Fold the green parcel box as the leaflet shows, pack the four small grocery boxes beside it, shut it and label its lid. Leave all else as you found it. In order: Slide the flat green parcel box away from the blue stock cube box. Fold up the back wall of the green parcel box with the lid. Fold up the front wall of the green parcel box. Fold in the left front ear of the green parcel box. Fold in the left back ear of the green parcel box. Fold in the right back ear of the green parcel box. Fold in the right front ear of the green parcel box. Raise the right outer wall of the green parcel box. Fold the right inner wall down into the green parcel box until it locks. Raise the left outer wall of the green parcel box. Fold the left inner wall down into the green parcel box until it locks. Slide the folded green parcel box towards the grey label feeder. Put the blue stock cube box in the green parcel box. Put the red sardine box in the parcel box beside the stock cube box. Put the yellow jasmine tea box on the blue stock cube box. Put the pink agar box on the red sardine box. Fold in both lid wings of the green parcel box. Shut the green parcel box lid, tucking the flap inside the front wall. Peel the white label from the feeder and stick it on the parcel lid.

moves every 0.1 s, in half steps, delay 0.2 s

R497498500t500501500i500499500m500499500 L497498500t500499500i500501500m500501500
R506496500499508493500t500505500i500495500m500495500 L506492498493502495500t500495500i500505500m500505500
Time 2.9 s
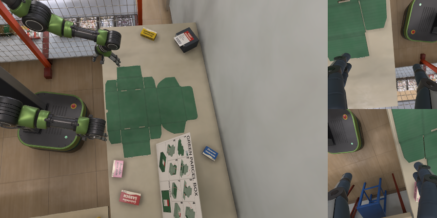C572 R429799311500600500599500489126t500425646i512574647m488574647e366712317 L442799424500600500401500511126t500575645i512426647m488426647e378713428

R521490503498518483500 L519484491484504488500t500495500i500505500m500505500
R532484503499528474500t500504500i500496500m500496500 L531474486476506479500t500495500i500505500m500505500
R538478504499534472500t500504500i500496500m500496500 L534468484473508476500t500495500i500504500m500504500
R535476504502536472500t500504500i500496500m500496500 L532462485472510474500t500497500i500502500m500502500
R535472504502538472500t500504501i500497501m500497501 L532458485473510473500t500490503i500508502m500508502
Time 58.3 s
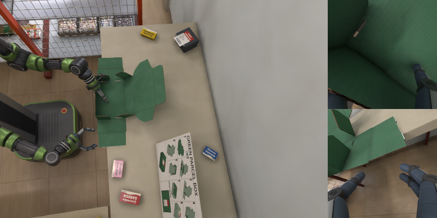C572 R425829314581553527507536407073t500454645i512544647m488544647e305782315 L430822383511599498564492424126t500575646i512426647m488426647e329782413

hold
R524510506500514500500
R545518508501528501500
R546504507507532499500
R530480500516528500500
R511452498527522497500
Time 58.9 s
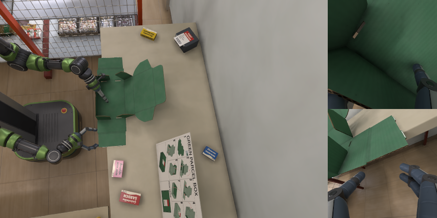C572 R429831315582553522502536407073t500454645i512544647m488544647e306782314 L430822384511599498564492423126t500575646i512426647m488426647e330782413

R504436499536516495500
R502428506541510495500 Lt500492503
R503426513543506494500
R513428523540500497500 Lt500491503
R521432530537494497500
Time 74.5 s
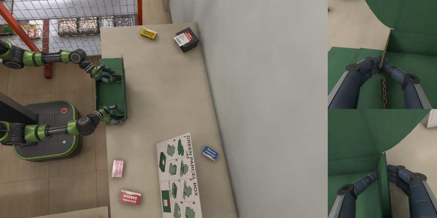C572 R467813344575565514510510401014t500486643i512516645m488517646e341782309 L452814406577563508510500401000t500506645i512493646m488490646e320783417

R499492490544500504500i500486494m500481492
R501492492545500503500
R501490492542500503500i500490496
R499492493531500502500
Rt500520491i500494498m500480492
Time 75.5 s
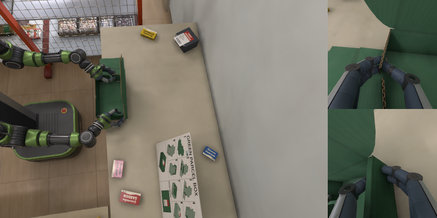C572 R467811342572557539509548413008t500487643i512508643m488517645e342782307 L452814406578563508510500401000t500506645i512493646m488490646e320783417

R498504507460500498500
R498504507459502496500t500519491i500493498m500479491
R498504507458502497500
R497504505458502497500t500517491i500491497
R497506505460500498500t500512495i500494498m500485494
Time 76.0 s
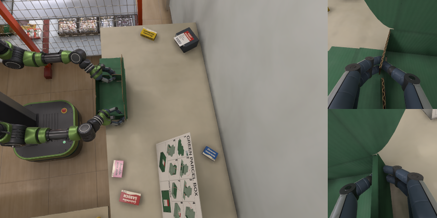C572 R467813342574564522510522403004t500490642i512510644m488513645e341782308 L452814406577563508510500401000t500506645i512493646m488490646e320783417

R498506504472500498500i500492498
Rt500514493i500490496m500485493
Rt500516492i500487495m500483492
hold
Rt500516492i500486495m500483492
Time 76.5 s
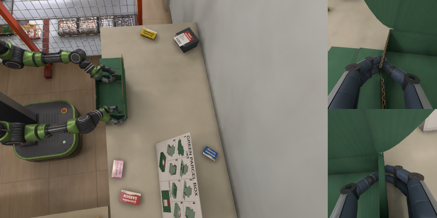C572 R467813343576565507509500400004t500491642i512512645m488512645e341782309 L452814406577563508510500401000t500506645i512493646m488490646e320783417

hold
hold
R497512500500500497500
R497518500501500492500
R497524500502498487500
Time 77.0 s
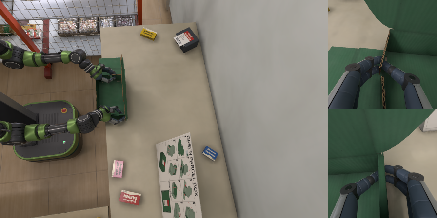C572 R467813343576565507509500400004t500491642i512511645m488512645e341782309 L452814406577563508510500401000t500506645i512493646m488490646e320783417

R497530500502498487500t500514494i500488496m500485494
R497530500t500511496i500491497m500488495
R497530500t500508497i500493498m500493498
R497538500500500503500t500503498i500497499m500497499
R497548500500500506500t500500499i500501500m500501500
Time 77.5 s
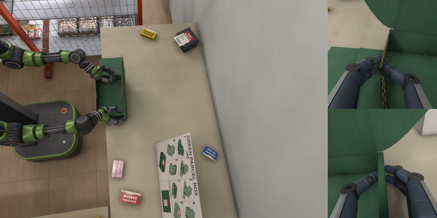C572 R467814343581558508509500400004t500490642i512512645m488511644e338783309 L452814406578563508510500401000t500506645i512493646m488490646e321783417

R497556500500500506500t500499500i500502500m500501500
R500560500500498503500i500500499 Lt500484492m500516492
R500556500t500499500i500501500m500501500
R503552500t500493500i500506500m500506500
R504550502t500488502i500509501m500508501
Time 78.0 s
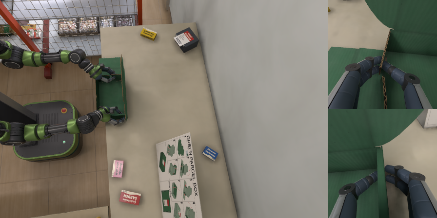C572 R466816343575566506509500400008t500488643i512513645m488513645e341782309 L451813406578562508510500401000t500506645i512493646m488490646e321783417

Rt500489502i500508501m500508501
Rt500493502i500505501
R504546504i500504501m500504501
R503526503506500489500t500498501
R504506502
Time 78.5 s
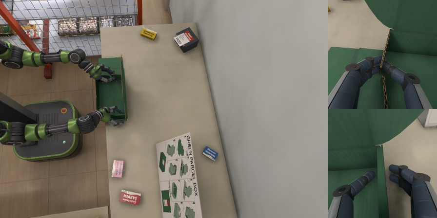C572 R466817342574567506510498400029t500476645i512522646m488522646e342782310 L451813406578562508510500401000t500506645i512493646m488490646e321783417

R505502503505500488500m500501500
R505500503
R501502501
hold
hold
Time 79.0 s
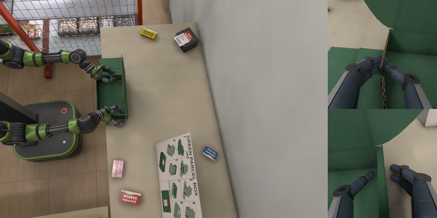C572 R467816343574567506509499400032t500475646i512524646m488524646e342782310 L452814406577563508510500401000t500506645i512493646m488490646e321784417

R492466499501500501500t500497500i500503500m500503500 Lt500487494i500513493m500512495
R483424499499498508500 Lt500496498i500505498m500504498
R476386500499498520500m500503500 Lt500501500i500499500m500499500
R470380500498500528500t500496500i500504500m500504500 Lt500502500i500498500m500498500
R469412514495502534500t500496500i500504500m500504500 Lt500503500i500497500m500497500
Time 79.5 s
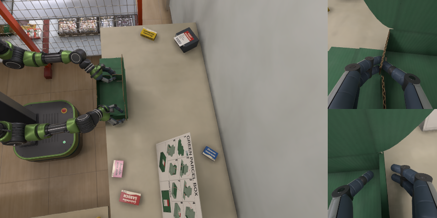C572 R465809343573568507510500400037t500472646i512526646m488526647e341782309 L452814406577563508510500401000t500507645i512492646m488490646e320783417

R470450532494502535500i500504500m500504500 Lt500504500i500496500m500496500
R472480546494500535500t500496500i500505500m500505500 Lt500514500i500489500m500489500
R473490551495500534500t500496500 L497492500t500506500i500496500m500497500
R473490551495502534500t500494500i500506500m500505500 L484460500t500511500i500491500m500491500
R471490552495502534500t500496500i500504500 L469422501t500504500i500496500m500497500
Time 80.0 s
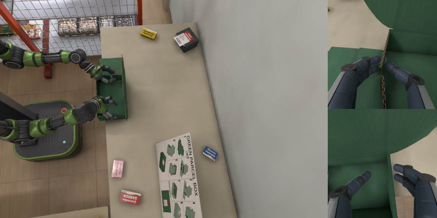C572 R459795348554584504510499400048t500467646i512532646m488532647e351780312 L452814406577563508510500401016t500516645i512484646m488482646e320783417

R471494552494502535500t500494500i500506500m500506500 L447404510497502500500t500510500i500490500m500492500
R473502554495500534500t500496500i500504500m500504500 L432408523494504502500t500504500i500495500m500497500
R479526545497500527500t500494500i500506500m500506500 L414444539487506506500t500508500i500491500m500493500
R485554537497500518500t500496500i500504500m500504500 L403478554483508507500t500504500i500496500m500497500
R490576525t500494500i500506500m500507500 L396508563477508507500t500508500i500492500m500493500
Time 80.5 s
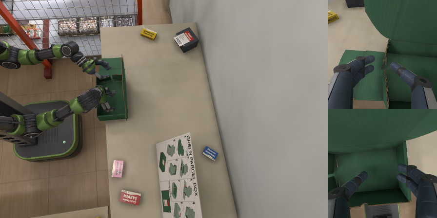C572 R453795359532595500509497400062t500460646i512539646m488539647e360776318 L443798408577563506509498400034t500526645i512475647m488475646e315784417

R495584518t500496500i500504500m500504500 L398526563474506504500t500504500i500496500m500496500
R497578508t500494500i500506500m500506500 L414554557471500494500t500507500i500493500m500493500
R498568504t500496500 L436580549470494484500t500503500i500496500m500496500
R499556499t500494500i500507500m500507500 L456604541470488478500t500507500i500493500m500493500
R499546496t500496500i500504500m500504500 L471614534473486479500t500504500i500496500m500496500
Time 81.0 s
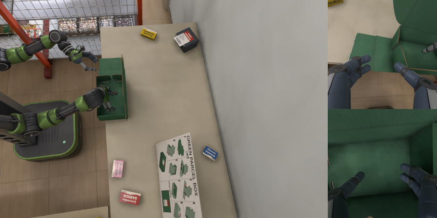C572 R451810364526597499509496400077t500452646i512546647m488546647e360776319 L423802420576564491505480402051t500535645i512466647m488467647e301783413

R499542493t500494500i500506500m500506500 L483620523481488485500t500507500i500493500m500493500
R499538493 L492618512i500495500
R499526493 L497584505
Rm500502500
Rt500498500i500501500
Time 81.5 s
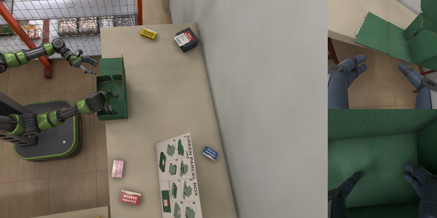C572 R452819363527596499509497400091t500445646i512554647m488553647e358777318 L418826426584553487509464407067t500543645i512458647m488459647e296782409

Rm500503500
hold
Rm500504500
hold
Rt500498500m500505500 L513506499500492500500t500502500i500498500m500498500
L537516499500478500500
Rm500506500 L549510502496468498500
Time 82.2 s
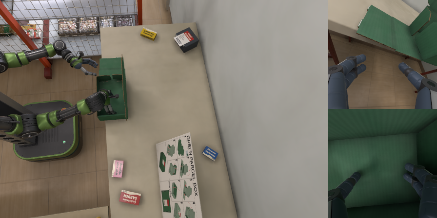C572 R452819363527596499509497400092t500444645i512555647m488553646e358777318 L418830426584553488509464407069t500544645i512458647m488458647e297783409

L541484507486470496500
Rm500507500 L522458507476476494500
Rt500497500 L510442505468482491500
Rm500506500 L506432498461488489500
L508426491458494486500
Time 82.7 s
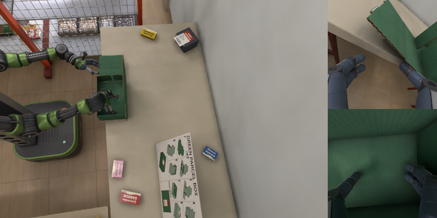C572 R452819363527596499509497400094t500444645i512555647m488555646e358777318 L425828427586551499525456414071t500544645i512456647m488456647e297783411

Rt500499500 L514424482460500488500
Rm500501501 L526430475462506491500
L537436470468510494500t500503500
Rt500500501m500500501 L546442467470514497500
Rt500502500i500499500 L552448465475516498500t500503500
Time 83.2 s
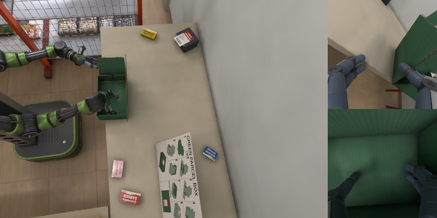C572 R452819363527596499509497400097t500442645i512555647m488558646e358777318 L429813424590542487522432430070t500544645i512456647m488456647e297783411

Rt500507501i500495501m500495501 L558456460477516499500
Rt500513501i500491501m500490501 L559462458482514497500t500502500
Rt500518500i500488500m500486501 L561464457485512498500
Rt500516501i500493500m500487501 L552472465489510499500
Rt500508501i500500499m500489501 L531482478493506501500
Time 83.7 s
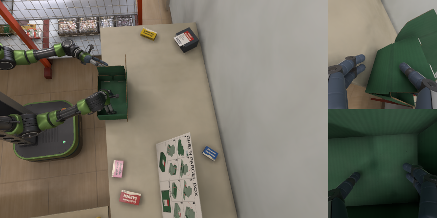C572 R452819363527596500509497400091t500445645i512549648m488558647e358777318 L440803416588537470514420442072t500545645i512456647m488456647e307784415

Rt500501501i500505500m500493501
Rt500498500i500506500m500495500 Lt500501500
Rt500497500i500506500m500497500
Rt500497500
Rt500496501i500504500m500499501 L513500491499504499500
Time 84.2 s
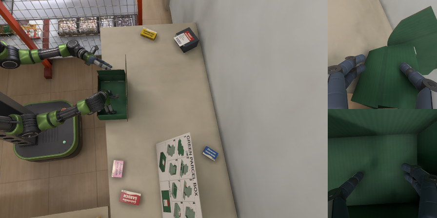C572 R452819363527596500509497400084t500450646i512549647m488554646e358777318 L446800413587536466513417445072t500546645i512456647m488456647e313784417

L534502478499510499500t500501500
Rt500496500 L553506466499514499500t500500501
L562512461501518501500t500499500
Rt500495499m500501500 L559520461508522506500
Rt500495500 L550528463518526511500
